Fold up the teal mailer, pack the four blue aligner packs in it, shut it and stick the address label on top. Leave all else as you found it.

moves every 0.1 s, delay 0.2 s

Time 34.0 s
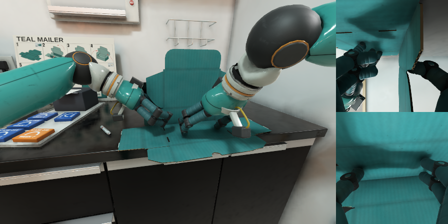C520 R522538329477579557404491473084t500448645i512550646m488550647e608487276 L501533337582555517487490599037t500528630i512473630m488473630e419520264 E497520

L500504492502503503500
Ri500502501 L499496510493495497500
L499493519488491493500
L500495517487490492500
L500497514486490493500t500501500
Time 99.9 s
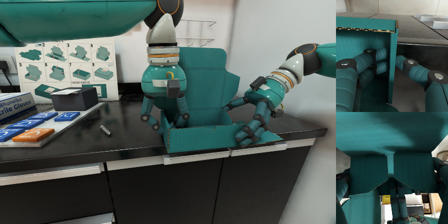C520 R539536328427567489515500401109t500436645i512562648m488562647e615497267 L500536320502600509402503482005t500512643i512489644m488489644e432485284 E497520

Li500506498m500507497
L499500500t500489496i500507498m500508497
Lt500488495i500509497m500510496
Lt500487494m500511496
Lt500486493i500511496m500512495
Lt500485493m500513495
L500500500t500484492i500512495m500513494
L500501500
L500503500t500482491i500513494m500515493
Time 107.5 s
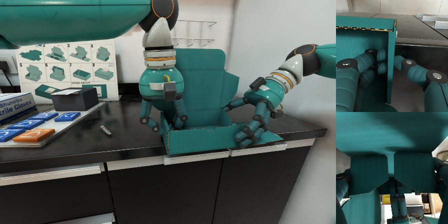C520 R539536328427567489515500401107t500437645i512561648m488561647e615497267 L499537321504599510402506483000t500509642i512491644m488491644e430486283 E497520

Rt500499500i500501500m500501500
Rt500499500i500502500m500502500
Rt500499500i500502500m500502500
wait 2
Ri500499500
Ri500497500
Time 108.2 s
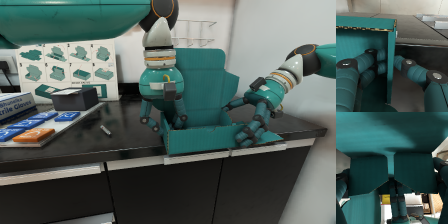C520 R539536328427567489515500401112t500434645i512563647m488564647e615497267 L499537321504599510402506483000t500509642i512491644m488491644e430486284 E497520

Rt500498500i500499500m500502500
Rt500498501
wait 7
R500499501
hold
hold
Rt500500499
hold
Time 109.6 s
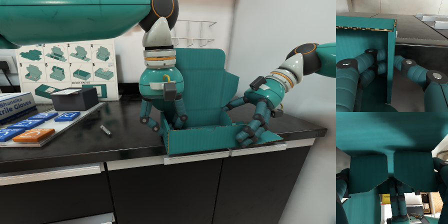C520 R539535328427567489515500401115t500432645i512563647m488566646e615497267 L499537321504599510402506483000t500509642i512491644m488491644e430486283 E497520

Rt500502500i500501499m500499500
Rt500506500i500497499m500495500
hold
Rt500503500i500501500m500495500
Rt500501501i500498501m500499501
Rt500512503i500489502m500491502
Rt500524503i500480502m500482502
Rt500531502i500476502m500476502
hold
Rt500530501i500476502
Rt500529501m500476502
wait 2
Lt500482491i500513495m500514494
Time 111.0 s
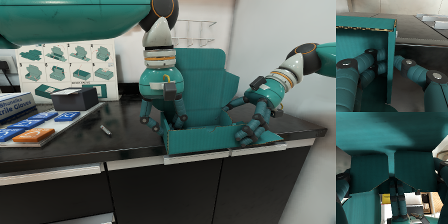C520 R539535328427567489515500401107t500438646i512562647m488562647e615497267 L499537321504599509402506483001t500509643i512491644m488491644e430486283 E497520

L499507500t500483491i500512495m500513494
L500506500t500488495i500508498m500509497
Lt500492497i500505499m500506498
L500505500t500497499i500502499m500502499
Lt500501501i500499501m500499501
Lt500490495i500508497m500509497
L500503500t500478488i500517492m500518492
Lt500475485i500520490m500521490
Li500520490
Lt500476485
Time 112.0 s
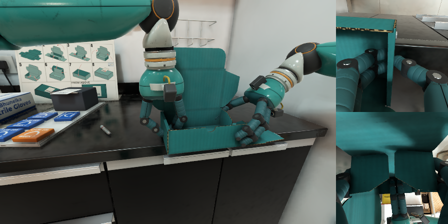C520 R539535328427567489515500401107t500438646i512562647m488562647e615497267 L499537320504600509402506483000t500509643i512491644m488491645e430486283 E497520

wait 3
L500499500
L500497500
L500497500
hold
hold
L500502500
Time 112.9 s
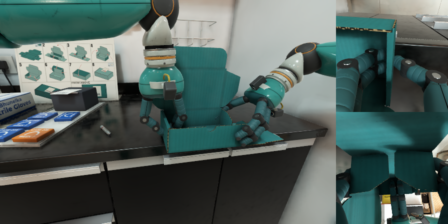C520 R539535328427567489515500401107t500438646i512562647m488562647e615497267 L499536320504600509402506483000t500508643i512491644m488491645e430486283 E497520

L500504500
L500506500
L500506500
L500506500
L500508499
hold
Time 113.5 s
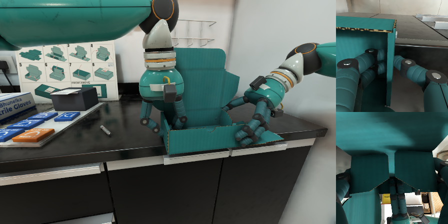C520 R539535328427567489515500401107t500438646i512562647m488562647e615497267 L499538321504599509402506483000t500508643i512491644m488491645e430486283 E497520

L500508500
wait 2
Lt500481490i500516493m500517492
Lt500484493i500513495m500514494
Lt500487494i500511496m500512495
Lt500488495i500510497m500511496
Lt500490495i500509497m500510496
Lt500490496i500508497m500509496
Lt500491496m500508497
Li500507497
Lt500490496i500509497m500509497
L500507500t500486493i500511495m500512495
L501506500499500501500t500489495i500509496m500510496
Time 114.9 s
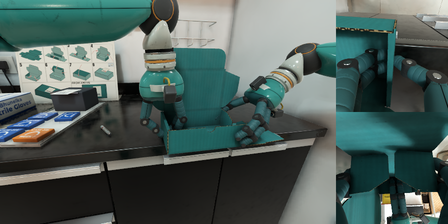C520 R539535328427567489515500401107t500438646i512562647m488562647e615497267 L499538321504599510402506483001t500509643i512491645m488491645e430486283 E497520

L502505500t500496499i500503499m500503499
L502504500500500501500t500501500i500499500m500499500
Rt500528501i500474502m500475502 L503503500500500501500t500502500i500498500m500498500
L503501500500500502500t500500499i500499500m500499500
L503498500t500500499i500498500m500498500
L504498500500500501500t500502499i500496500m500496500
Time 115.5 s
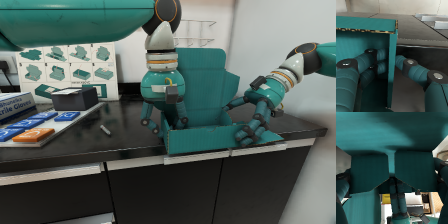C520 R539535328427567489515500401107t500438646i512562647m488562647e615497267 L500538321503600509402504483005t500512644i512490645m488490645e431486284 E497520

L504497500500500501500t500507501i500492501m500492501
L503497500500500502500t500507501
L503497500t500509501i500492501m500492501
L503498500500499501500t500507501i500494501m500494501
Lt500503501
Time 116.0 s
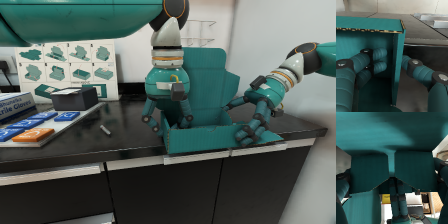C520 R539535328427567489515500401107t500438646i512562647m488562647e615497267 L501537321500600510402501483019t500520644i512484645m488484645e434485284 E497520

L500500501500500501500t500500501
hold
Lt500499500m500499500
hold
hold
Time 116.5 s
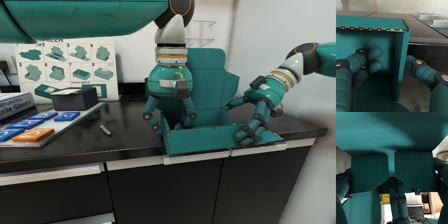C520 R539535328427567489515500401107t500438646i512562647m488562647e615497267 L502536321498600510402500482030t500524646i512478646m488477646e435484284 E497520

Rt500534500i500469501m500470501 L499501499500500499500t500497499i500501500m500501500
Rt500536499i500468501m500468501 L498502499t500491498i500505499m500506499
L497502500500500499500t500498500i500501500m500501500
L497502500500500499500t500490497i500508498m500508498
Ri500467501 L498502499499500498500t500482492i500515495m500515495
L498502499t500479490i500517494m500517494
L499502500t500479489i500515494m500516494
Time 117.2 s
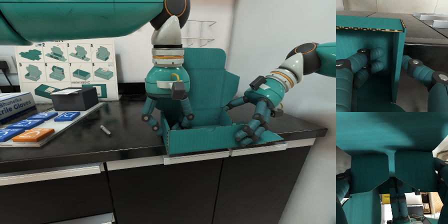C520 R539535328427567489515500401106t500438646i512562647m488562647e615497267 L501536321500600510402501482022t500519645i512480646m488480646e433485284 E497520

L500501500500501498500t500483491m500510496
Lt500481491i500512496m500512496
Lt500482492
L501500500500500500500t500483492
Lt500479488i500515493m500515493
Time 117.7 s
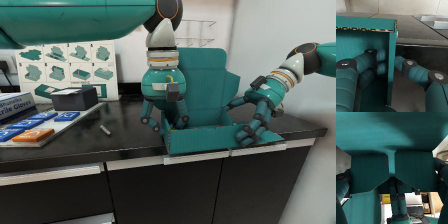C520 R539535328427567489515500401106t500438646i512562647m488562647e615497267 L500537321502600509402504483001t500509641i512491643m488491643e431486284 E497520

Lt500478487i500516492m500516492
L500501500t500477486i500518491m500518491
L499500499500500499500
L498500499500500498500
hold
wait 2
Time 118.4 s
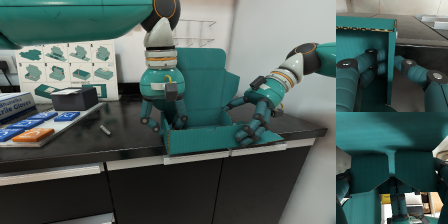C520 R539535328427567489515500401106t500438646i512562647m488562647e615497267 L499537320503600509402505483000t500509642i512492644m488492644e430486283 E497520

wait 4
L500502500
L500504500
L500506500
L500508500
L499509500
hold
hold
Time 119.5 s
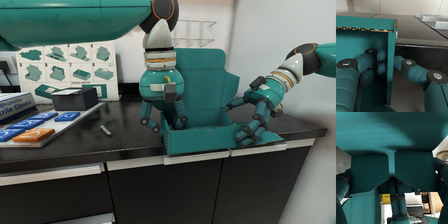C520 R539536328427567489515500401106t500438646i512562647m488562647e615497268 L499538321504599510402506483000t500508642i512492643m488492644e430486283 E497520

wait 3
L500507500
L501507500499500501500t500479489i500516493m500516493
L502506500499500502500t500482491i500513495m500513495
L502505500t500488495i500509497m500509497
L503505501500500501500t500495498i500503499m500503499
L504504501500500501500t500500499i500500499m500500499
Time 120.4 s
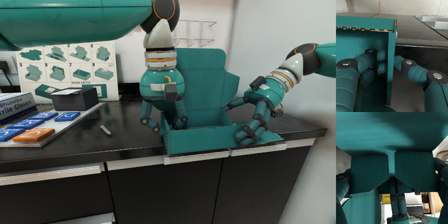C520 R539535328427567489515500401106t500438646i512562647m488562647e615497268 L499537321503600509402505483000t500509642i512492644m488491644e431486284 E497520

L504503501500500501500t500501499i500498500m500498500
L505501501500500501500t500498499i500499500m500499500
L505497501500500501500t500499499i500499500m500499500
L504496500501500502500t500502500i500495501m500495501
L504497500t500508501i500490502m500490502
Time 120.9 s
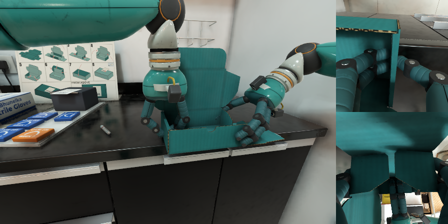C520 R539535328427567489515500401106t500438646i512562647m488562647e615497267 L500538321501600509402503482005t500513643i512490643m488490644e432486284 E497520

L504497500500500501500t500510501i500490502m500490502
L503498500t500510502i500492502m500492502
Lt500506501i500495501m500495501
Lt500501501i500497501
Lt500498500
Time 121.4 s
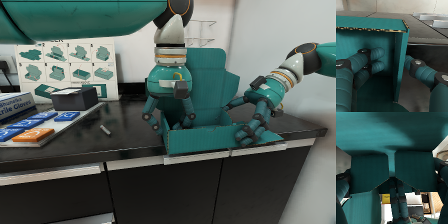C520 R539535328427567489515500401106t500438646i512562647m488562647e615497267 L502536321499600510402500482026t500524645i512480646m488480646e435484284 E497520

L499499499500500499500
L496487497499500494500
L492474495497501489500
L489472496498501491500
L488477497499500495500
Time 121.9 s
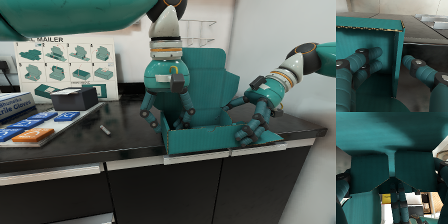C520 R539535328427567489515500401106t500438646i512562647m488562647e615497267 L501532320505600509402506482030t500524645i512478646m488478646e432484284 E497520

L489487499
L489495500
L490501500
L493503500
L496507500
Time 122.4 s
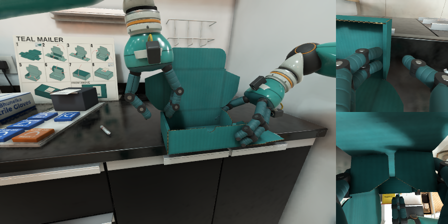C520 R539535328427567489515500401106t500438646i512562647m488562647e615497267 L495523319511599507402513483030t500524645i512478646m488478646e423482283 E497520

L498510500
L500511500
L500509500
L500508499i500498501m500499501
Li500496501
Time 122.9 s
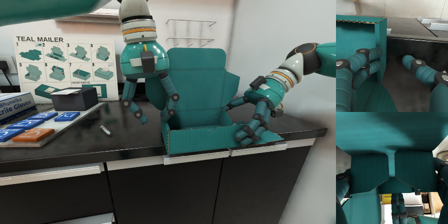C520 R539535328427567489515500401106t500438646i512562647m488562647e615497267 L494527319512599508402513483028t500524645i512480646m488479646e421484282 E497520

Li500495502m500497501
L501506500i500494502m500496501
Li500493503m500495502
Li500492503m500494502
L501504500
L501499500i500491503m500493502
L501494500500500500500i500490503m500493502
L502493500500501496500i500491503
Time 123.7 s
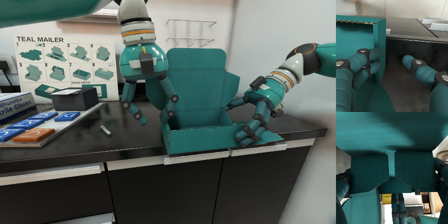C520 R539535328427567489515500401106t500438646i512562647m488562647e615497267 L493527319512599508402513483027t500524645i512480645m488479646e421484282 E497520

L502496501501501492500i500493502m500498500
L500501501501500488500i500503499m500502499
L500504501501500485500i500505498m500503499e478513488
L500507501501500489500i500505498m500503499
L500510500501500494500i500503499m500502500
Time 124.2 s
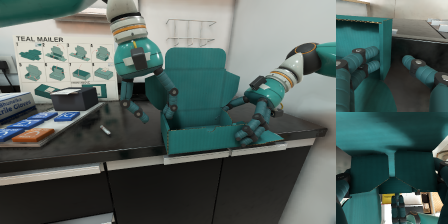C520 R539535328427567489515500401106t500438646i512562647m488562647e615497267 L494526319526596508405527484033t500524645i512473648m488474647e417486280 E497520

L500511500
L500509500
L499507500
L499506500i500502500
Lm500502500
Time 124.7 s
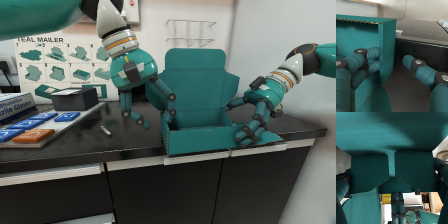C520 R539536328427567489515500401106t500438646i512562647m488562647e615497267 L495529319534593510408535484032t500524645i512475647m488476647e412491277 E497520

Li500504500m500503499
hold
Lm500504499
L498502500i500505499
L499496500499500502500i500506499m500505500
L500489500499500503500
L499488500499500506500i500506499
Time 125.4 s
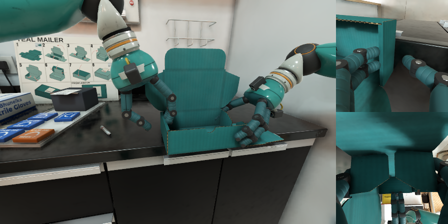C520 R539536328427567489515500401106t500438646i512562647m488562647e615497267 L495529319534594509408535484032t500524645i512474647m488475647e412491277 E497520

L498493500498500509500i500502500m500501500
L499498500498500508500i500498500m500498500
L499502500499500505500
L499506500
L500509500500500501500
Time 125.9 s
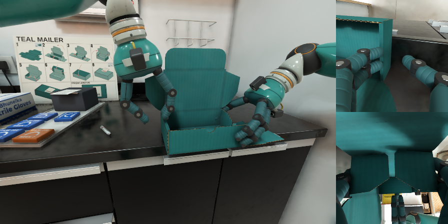C520 R539536328427567489515500401106t500438646i512562647m488562647e615497267 L494526319523597507404524484028t500524645i512479646m488478647e416486280 E497520

L501510500
L500512500i500499501
L500512499
Li500497502m500498501
Lm500498502
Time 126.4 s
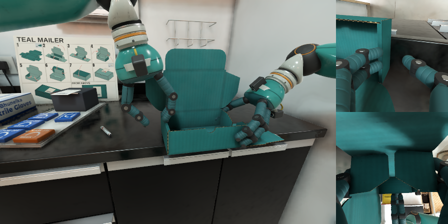C520 R539536328427567489515500401106t500438646i512562647m488562647e615497267 L494528319523597508404524484028t500524645i512479645m488479645e417487280 E497520

Li500496503m500497502
hold
Li500496503
Rt500527501i500475502m500475502 Li500495503m500497502
Rt500509501i500492501m500492501 Li500495504m500496503
Rt500499500i500501500m500501500
Rt500499500i500502500m500502500 Li500494504
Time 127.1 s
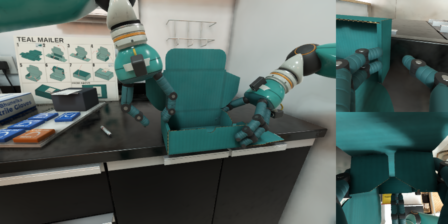C520 R539536328427567489515500401107t500438645i512562647m488562647e615497267 L494527319524597508405525484029t500524645i512479645m488478646e416487280 E497520

Lm500496502
hold
hold
Rt500501501 Li500493503m500495502
Rt500499501i500502500m500502500
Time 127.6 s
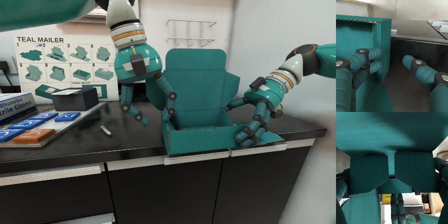C520 R539536328427567489515500401112t500435645i512564647m488564647e615497267 L494527319524597508405525484029t500524645i512478646m488478647e416487280 E497520

hold
Ri500500501m500500501
Ri500499500m500499500 Li500492503
Rt500499500i500500501m500500501
Ri500501500m500501500
L501512500
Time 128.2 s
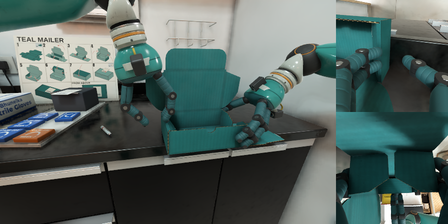C520 R539536328427567489515500401114t500434646i512566647m488566647e615497267 L494527319524597508405525484029t500524645i512478646m488477647e416487280 E497520

Lm500495501
Rt500499500
hold
Li500492503
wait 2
Rt500503501i500499500m500499500 Li500492504
Rt500512502i500493501m500493501
Rt500504500i500499500m500499500
Rt500510502i500493502m500493502
Rt500517502i500487502m500487502
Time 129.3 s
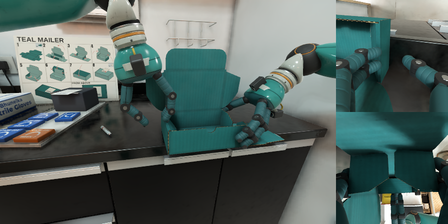C520 R539536328427567489515500401112t500435646i512565647m488565647e615497268 L494527319524597507404525484030t500524645i512477646m488476647e416487280 E497520

Rt500516502i500488502 Lm500497501
Rt500514502m500489502
Rt500510501i500492501m500492501
Rt500507501i500494501m500494501
Rt500505501i500496501m500496501
Rt500503501i500498501m500498501
Rt500502500i500499500m500499500
Rt500501500i500499500m500499500 Lm500498501
Rt500501500i500500499m500499500 L501511500500500500500t500498500i500500501m500501500
Rt500500501m500500501 L502511500501500495500t500491497i500507498m500508498
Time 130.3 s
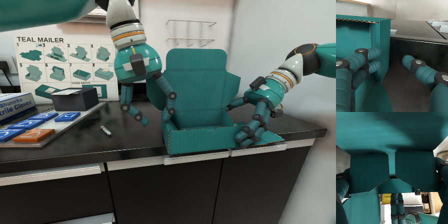C520 R539536328427567489515500401110t500436646i512564647m488564647e615497268 L494527319524597507405525484031t500524645i512477646m488476647e416487280 E497520

Rt500499500m500501500 L502510500502501491500t500483494i500514496m500514496
L501508501502501490500t500475488i500520493m500520492
Rt500501500i500499501m500498500 L501507501502501489500t500482492i500516495m500516494
Rt500503501 L502502501503501487500t500485493i500514495m500514495
Ri500498501 L502500500502501486500t500495499i500507499m500507499
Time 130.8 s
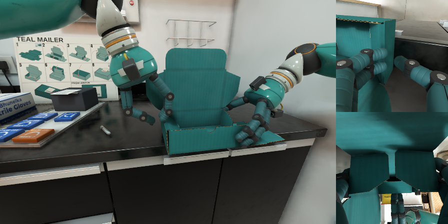C520 R539536328427567489515500401113t500435646i512565646m488566647e615497267 L494529319536593509408537485001t500508639i512490642m488490642e411491276 E497520

Rt500503500i500497500m500497500 L502500500502500485500t500500502i500502501m500502501
Rt500505501i500496501m500496501 L502501501503500484500t500513508i500491505m500491505
Rm500496501 L502502500503501483500t500510506i500493504m500493504
Rt500504501m500497501 L503502501502500488500t500510506i500492504m500493504
Rt500502500i500498500m500498500 L504500501501500497500t500504502i500493503m500494503
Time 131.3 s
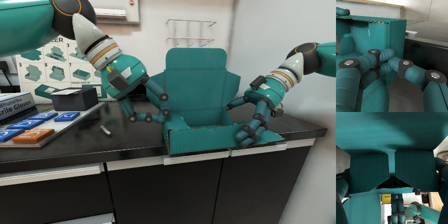C520 R539535328427567489515500401110t500436646i512564647m488564647e615497267 L496528320557581512419558488000t500503639i512496642m488495642e404501269 E497520

Rt500501500i500499500 L506499501500500504500t500505501i500489503m500490503
Rm500499500 L507500501500500508500t500503500i500489503m500489503
L508503501499500511500t500504500i500487502m500487502
Rt500501500i500501500 L508505501499499515500t500503500i500486503m500496500
L507506501498499517500t500504500i500492501m500499499
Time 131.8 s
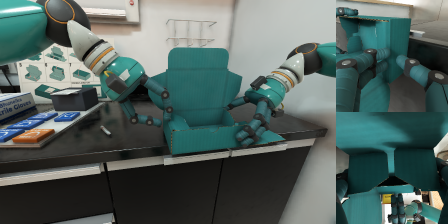C520 R539535328427567489515500401111t500436646i512564647m488564647e615497267 L498528320563577514424564490012t500516645i512490645m488485647e404502268 E497520

L506506501498499518500t500504500i500499500
Ri500499500m500500501 L505508501498499517500t500506500i500500499m500498499
L506509501498499516500t500503500m500497500
Rm500499500 L505511500498499516500t500501500i500501500m500499500
Ri500500499 L502513500498499515500t500499500i500502500
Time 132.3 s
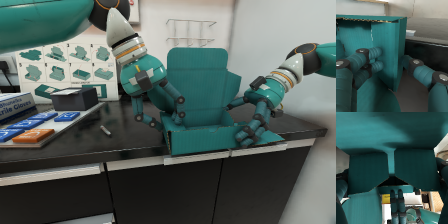C520 R539535328427567489515500401112t500436646i512565647m488564646e615497267 L500531321540591512410542488025t500521645i512478647m488480646e415493277 E497520

L501512500498499513500t500497500m500501500
Ri500500501 L500509500498499514500t500495498i500504499m500503499
L500506500499499514500t500494498i500505499m500505499
L500505500499499514500t500494498i500505499m500505499
Ri500499500 L500504500499499512500t500495499i500505499m500505499
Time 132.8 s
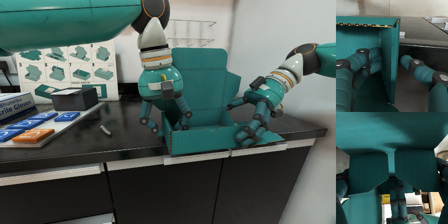C520 R539536328427567489515500401112t500436645i512565646m488565646e615497267 L501537321511599509402512485024t500521645i512479646m488479646e429488282 E497520

Lt500495499i500505499m500505499
Lt500495499i500505499m500505499
Lt500495499i500505499m500505499
Lt500494499i500505499m500505499
Lt500493498i500506498m500505499
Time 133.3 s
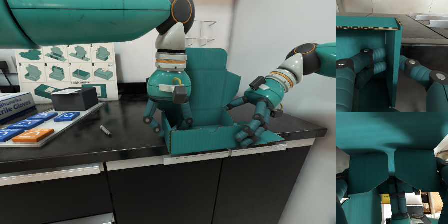C520 R539536328427567489515500401112t500436645i512565647m488565646e615497267 L501538321495600508401497484010t500513643i512485645m488486645e436485284 E497520

L500500500500500501500t500493498i500506499m500505499
L499499500499499503500t500492497i500506499m500506499
L499497499499499505500t500491496i500506498m500507498
L499497499499500506500t500490496i500508497m500508497
L498498500499500505500t500489495m500509497
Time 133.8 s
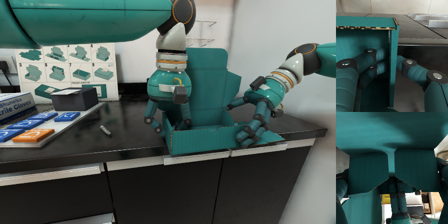C520 R539536328427567489515500401112t500436645i512565647m488565646e615497267 L500538321493600507402494483003t500509643i512489645m488490645e437485284 E497520

Lt500488495i500509497
Lt500487494i500510496m500510496
Li500511496m500511496
L500500500t500486493i500512495m500512495
Lt500485492m500513495
hold
L500502500t500483491i500513494m500514494
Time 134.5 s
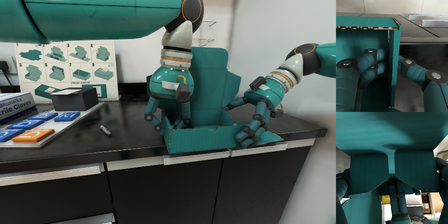C520 R539536328427567489515500401112t500436645i512565647m488565646e615497267 L500537321487599506402488483001t500509643i512490645m488491645e440483285 E497520

L500504500
L500506500t500481490i500514494m500515493
L500506500
L499505500t500480489i500515494m500516493
L499505500
Lt500479487i500516493m500517492
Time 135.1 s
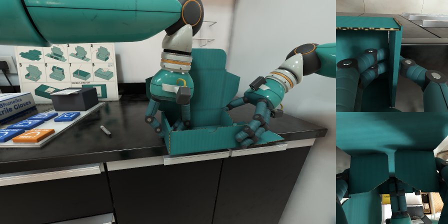C520 R539536328427567489515500401112t500436645i512565647m488565646e615497267 L500538321487599506402488483001t500509643i512490645m488491645e440484285 E497520

hold
Lt500477486i500517492m500518491
Rt500507502i500495501m500494502 L499504500
Rt500517502i500487502m500487502 L500501500
Rt500527502i500479503m500479503 L500500500t500488494i500509496m500510496
Rt500529501i500477503m500477503 Lt500500499i500501500m500501500
Ri500477502m500476502 L499497499502500497500t500501500i500499500m500499500
